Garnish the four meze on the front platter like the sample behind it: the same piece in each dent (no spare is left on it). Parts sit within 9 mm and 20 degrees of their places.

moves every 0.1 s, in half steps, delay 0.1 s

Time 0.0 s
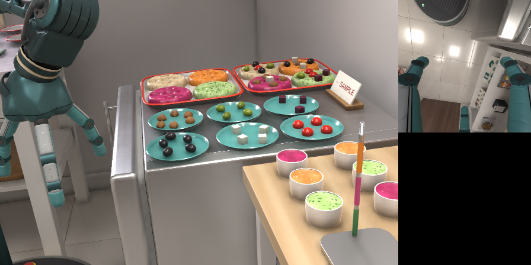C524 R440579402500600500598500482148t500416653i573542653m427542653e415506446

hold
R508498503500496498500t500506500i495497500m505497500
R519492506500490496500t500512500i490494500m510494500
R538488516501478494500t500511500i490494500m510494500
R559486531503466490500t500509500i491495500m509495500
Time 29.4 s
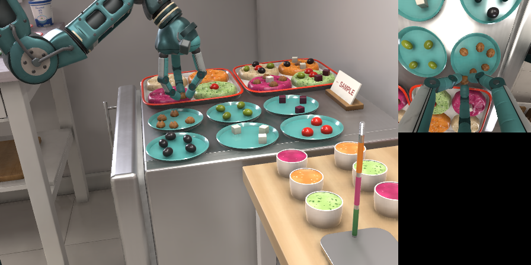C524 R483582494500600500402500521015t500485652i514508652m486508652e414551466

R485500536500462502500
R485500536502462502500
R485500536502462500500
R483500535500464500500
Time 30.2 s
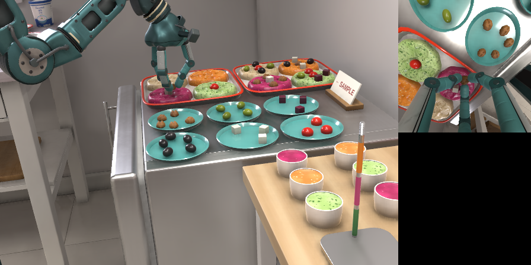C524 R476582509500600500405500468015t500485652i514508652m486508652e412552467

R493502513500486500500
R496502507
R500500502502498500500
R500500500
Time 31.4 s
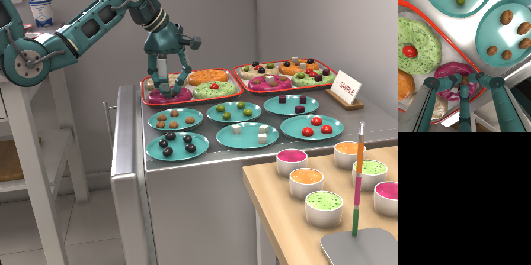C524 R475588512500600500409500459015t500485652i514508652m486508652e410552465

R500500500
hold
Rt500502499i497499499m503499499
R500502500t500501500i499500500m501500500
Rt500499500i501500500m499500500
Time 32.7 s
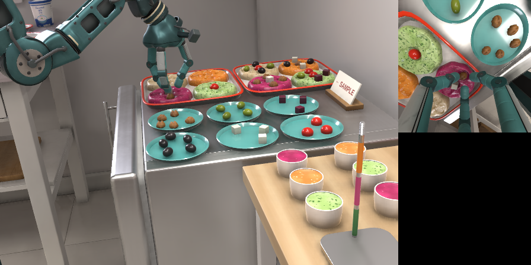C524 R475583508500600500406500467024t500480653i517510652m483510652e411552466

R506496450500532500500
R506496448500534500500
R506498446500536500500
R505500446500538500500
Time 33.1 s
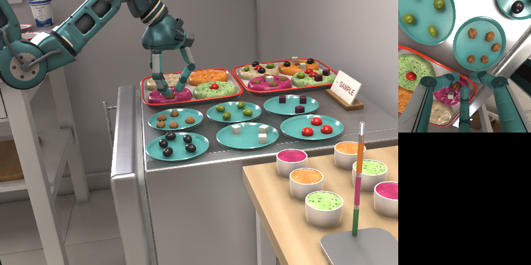C524 R477582497500600500400500491024t500480653i518510652m482510652e409553463

R506500448498536500500
R506500446498536500500
R506502446498536500500
R506502448500536502500
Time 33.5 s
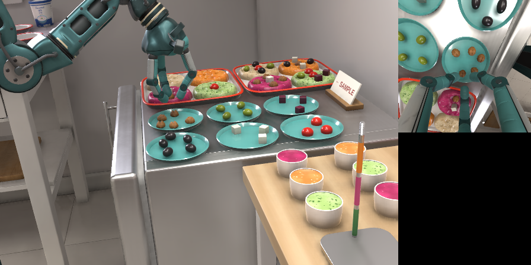C524 R478582486500600500402500518024t500480653i518510652m482510652e408553460

R505504452500534500500
R505506456500530500500
R504508468498522500500
R502510480498514500500
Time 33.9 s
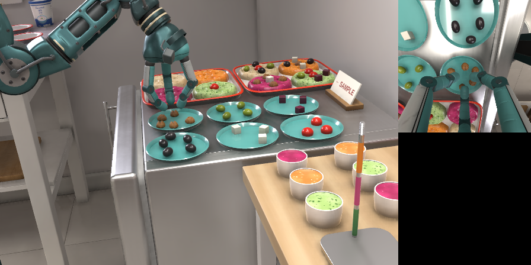C524 R479583477500600500408500539024t500480653i518510652m482510652e408553459

R500508490
hold
hold
hold
R500524500
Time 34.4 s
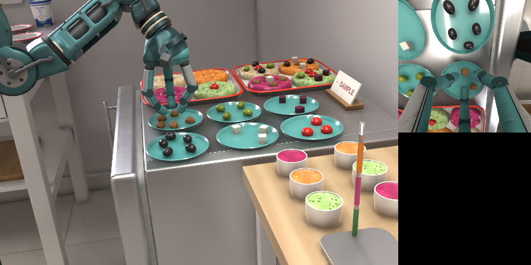C524 R479584476500600500409500541024t500480653i518510652m482510652e408554458

R502546498
R500546498
R500528500
R500512500
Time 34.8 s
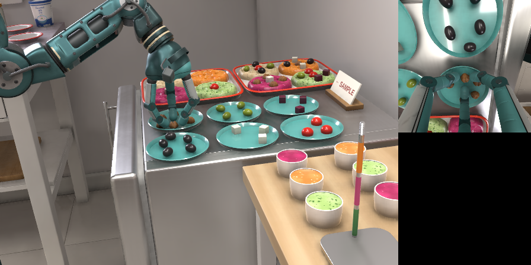C524 R479592476500600500409500541024t500480653i518510652m482510652e405554457

hold
hold
Rt500505500i496498500m504498500
hold
Rt500505500i496498500m504498500
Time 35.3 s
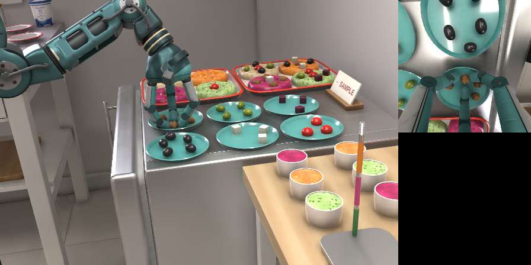C524 R479593476500600500409501541021t500482653i516509652m484509652e405554457

Rt500505500i496498500m504498500
Rt500501500i499500500m501500500
Rt500503498i496497498m504497498
R498496500
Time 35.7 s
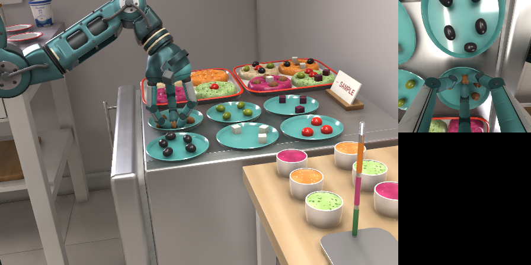C524 R479592476501600500409501541015t500485653i514508653m486508653e405554457

R500482500
R498468508
R498460520
R496462540
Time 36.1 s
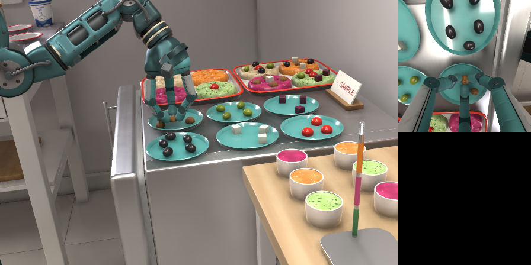C524 R479587477500600500409500541015t500485652i514508653m486508652e407554458

R494470562
R490480580500502502500
R489490588
R488494591
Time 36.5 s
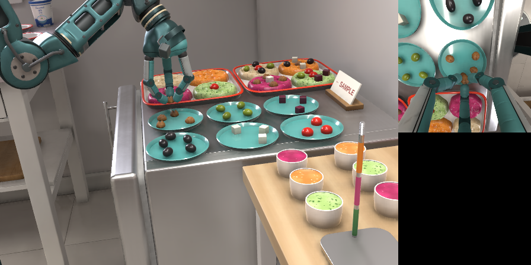C524 R477582493500600499409500542015t500485652i514508653m486508652e412552465

R488498593
R488500593
R488500591502502500500
R489500589
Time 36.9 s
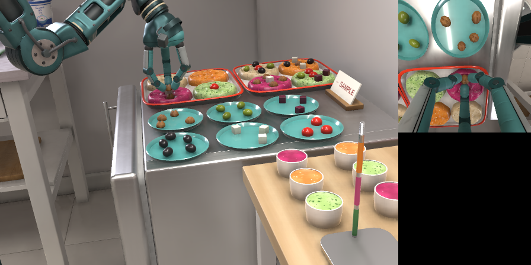C524 R474582512500600499409500542015t500485652i514508653m486508652e416548476

R490502582
R491502566
R493502546
R497500526
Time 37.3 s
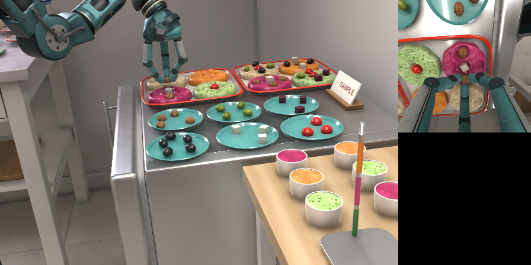C524 R473583527500600500410500543015t500485652i514508653m486508652e418544484

hold
hold
hold
hold
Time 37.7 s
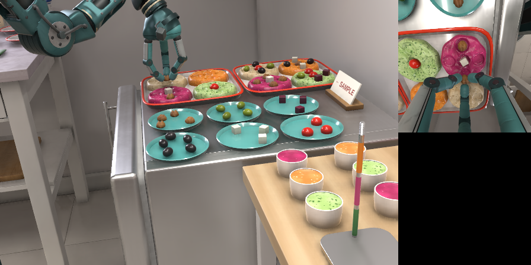C524 R472583528500600500409500543015t500485652i514508653m486508652e418544485

R500516500
R502528500
R502528498
R500518498
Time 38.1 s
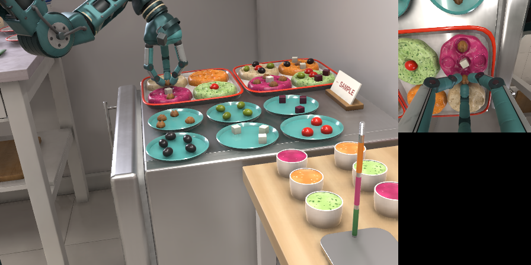C524 R473587528500600500409500542015t500485652i514508653m486508652e418544485

R498510500
hold
R500500500
hold
Rt500502499i497498498m503498498
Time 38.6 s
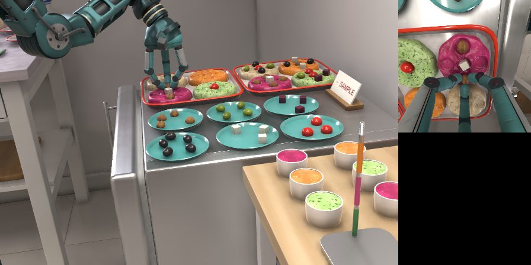C524 R473588528500600500409500542015t500485652i514508653m486508652e418544484

Rt500501500i499499500m501499500
R500502500t500499500i501500500m499500500
Rt500499500i501501500m499501500
R500498500t500498500i502501500m498501500
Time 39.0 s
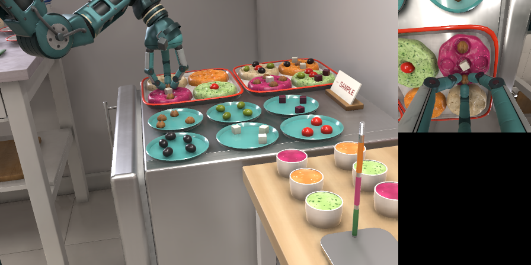C524 R473588528500600500409500543017t500484653i515509653m485508653e418544484

R500484500t500497500i502501500m498501500
R500470498t500496500i503502500m497502500
R505472485
R510482467
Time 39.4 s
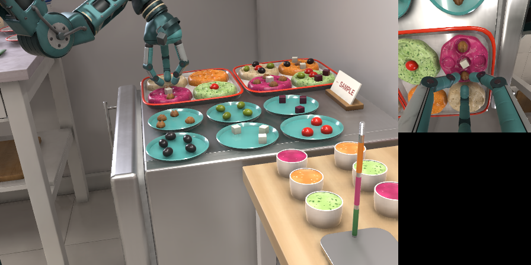C524 R473584527500600500409500542024t500480653i517510653m483510653e418544484

R517492442500502500500
R524494421
R527494405
R530496400498502500500
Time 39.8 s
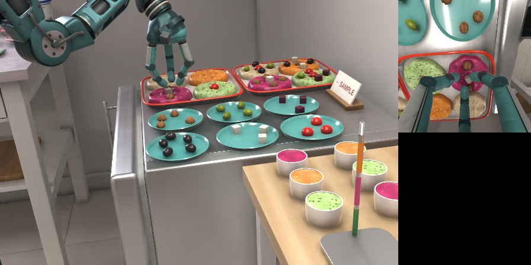C524 R478582512500600500410500543025t500479653i518511653m482510653e418548476

R530500398
R530502398500502500500
R527504405500502500500
R527506416
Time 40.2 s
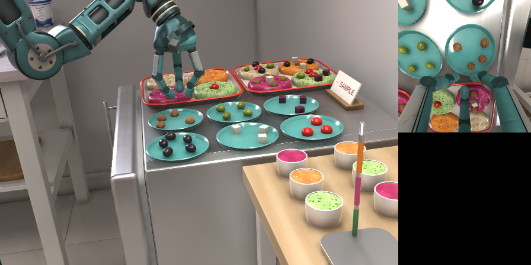C524 R484582490500600501411499545025t500479653i518511653m482510653e417550466

R521510437
R512512460
R505508483
R501502496
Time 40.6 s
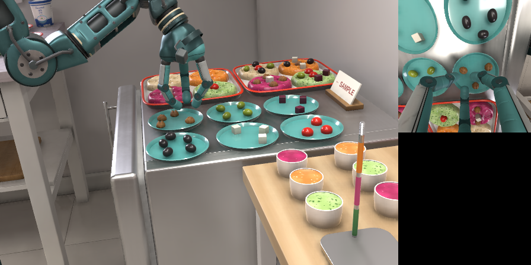C524 R487584481500600500411500545025t500479653i518511653m482510653e416551462

hold
hold
R500518500
R500536500
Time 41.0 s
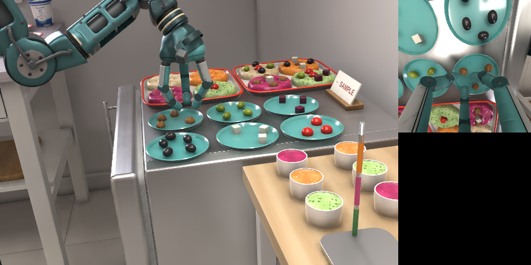C524 R487586481500600500411500545025t500479653i518511653m482510653e415551462

R500538500500502500500
R500526502
R495512503
R489504506
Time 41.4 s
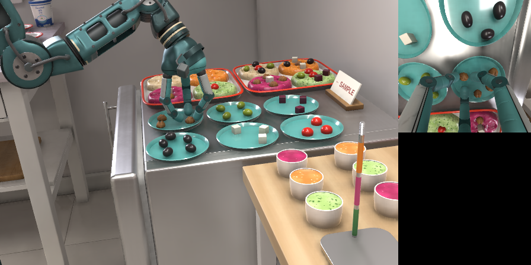C524 R487591481500600500411500546025t500479653i518511653m482510653e414552462

R486500507
R487500506
R498502502
R507504497
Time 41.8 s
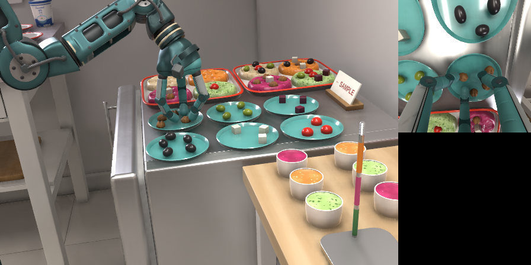C524 R484592482500600500411500546025t500479653i518511653m482510653e412552461

R507506495
R502506498
R500504500
hold
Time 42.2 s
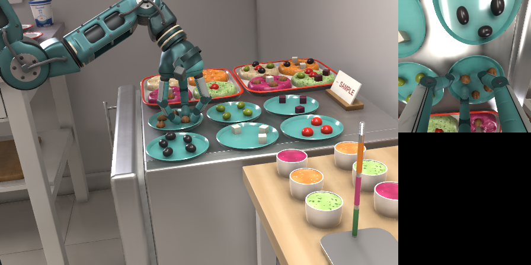C524 R485593482500600500411500546025t500479653i518510653m482510652e413552461

hold
Rt500505500i496497500m504497500
hold
Rt500505500
Rt500505500i495497500m505497500
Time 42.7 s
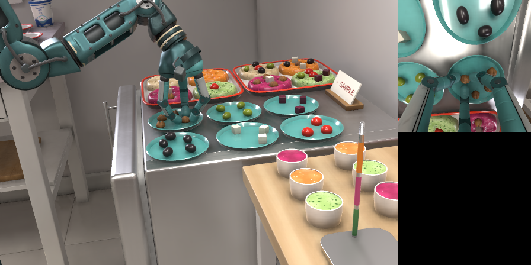C524 R485593482500600500411500546018t500483653i515509653m485509653e413552461

Rt500500499i500500499
Rt500499500m505497500
Rt500505498i495497498m504498498
Ri494496498
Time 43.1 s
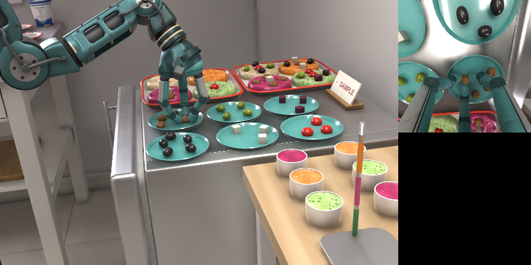C524 R485592482500600500411500546016t500483653i516509652m488507653e413552461

R500496498i494496498m502499498
R500482500
R496468507m503498498
R490460518
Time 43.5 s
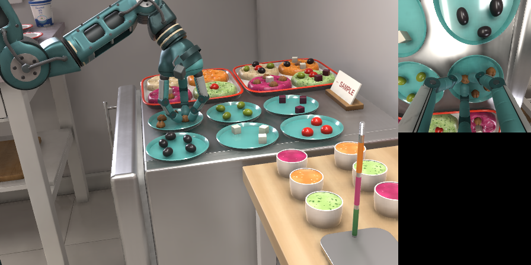C524 R485590482500600500411500546014t500485653i515508653m488507652e413552462

R481462533500504500500
R472470551500508500500
R464480568500508500500
R460490578500508500500
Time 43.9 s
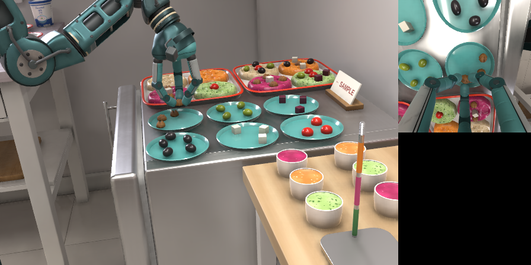C524 R481583490501600500413500549014t500485653i515508653m488507652e414551466

R458496581500508502500
R458500581500510502500
R460500578500510500500i495496498
R462502570500508500500i495496498
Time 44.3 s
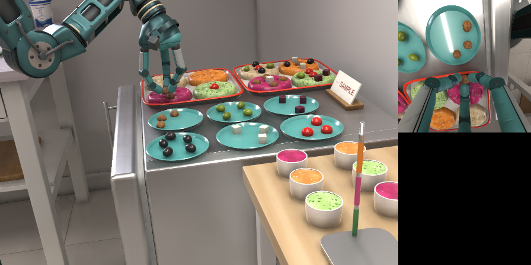C524 R472582507500600499416501554014t500485653i515508653m488507652e414549474

R468502557502506500500i495496498
R478502539502504502500i495496498
R488502522i495496498
R494502509i495495497m502499499
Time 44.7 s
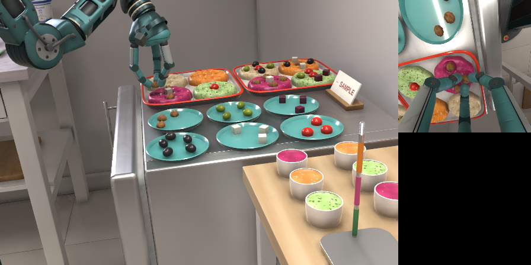C524 R466583518500600500418500558014t500485653i515509653m488507652e414548479

R500500502i495495497
Ri495495497
Ri496495497
R502508500i496495497
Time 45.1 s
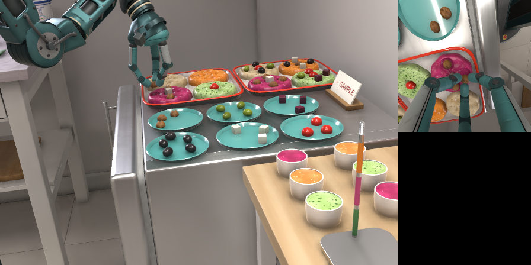C524 R465583519500600500418500558014t500485653i515508653m488507652e414548480

R502522500i496495497
R502528498i495495498
R502522498i496495498
R500514500i495495498
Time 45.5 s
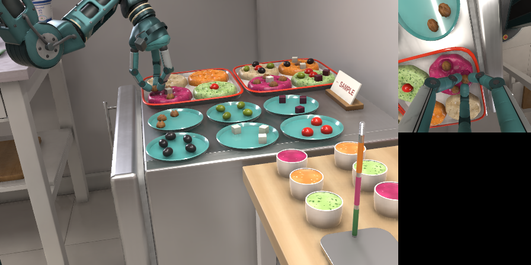C524 R466587519500600500418500558014t500485653i515508653m488507652e413548479

Ri495495497
Ri495495497
Ri495495497
Ri496495497
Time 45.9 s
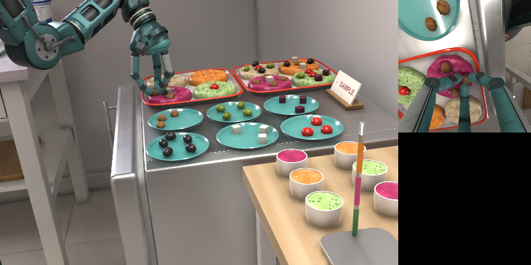C524 R466588519500600500418500558014t500485653i515508653m488507652e413548478

Rt500502499i498498499m501500500
R500502500t500501500i500500501
Rt500499500i501500500m499501500
Rt500498500i501501500m498501500
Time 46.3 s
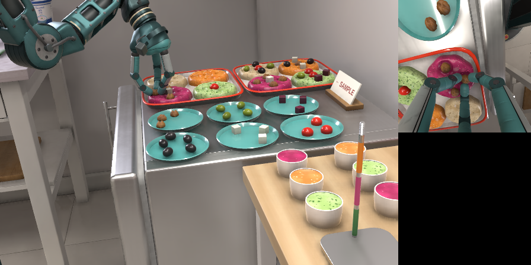C524 R466588519500600500418500558014t500485653i515508653m488507653e413548478

R500492500t500496500i503502500m497502500
R500476498t500495500i504503500m495503500
R503470496i502501500
R504478491500494500500i501501499
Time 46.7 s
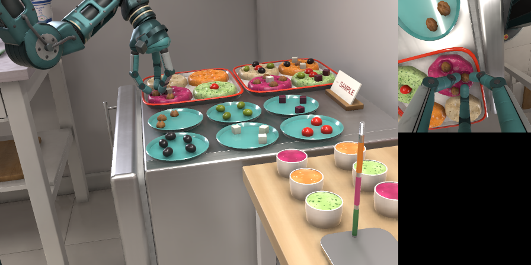C524 R466585519500600500418500558022t500480653i518510653m484509652e414548479

R510486482500486500500
R514492472500478500500
R515494464500472500500
R518496461500468500500
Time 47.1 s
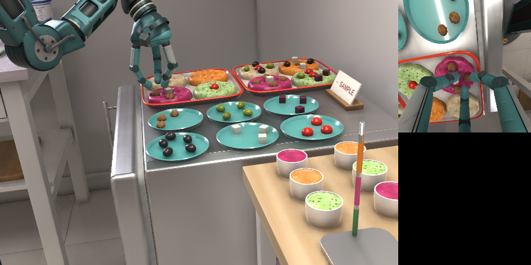C524 R468582514500600500412500548025t500479653i518510652m482510652e413549475

R520498459500466498500
R520498459500466498500
R518500459500466500500
R518500459500466500500
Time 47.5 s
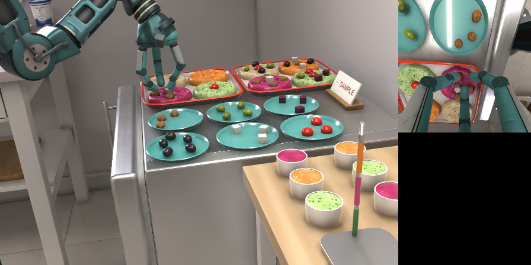C524 R472582506500600500403500525025t500479653i518510652m482510652e411552468

R520500459500466500500
R520502459500468500500
R520502461500470498500
R518504463500470498500
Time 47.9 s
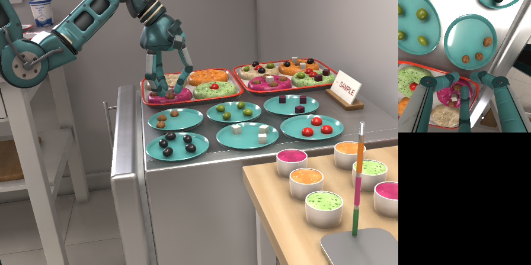C524 R476582497500600500400500500025t500479653i518510652m482510652e409553463

R514508470498476500500
R508512479500484500500
R504510489500490500500
hold
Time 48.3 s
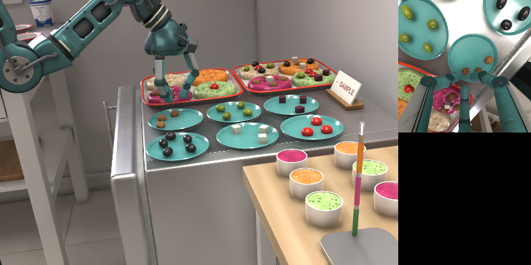C524 R479584491500600500401500485025t500479653i518510652m482510652e408553460

hold
R500500500
hold
R500510500
R498528502
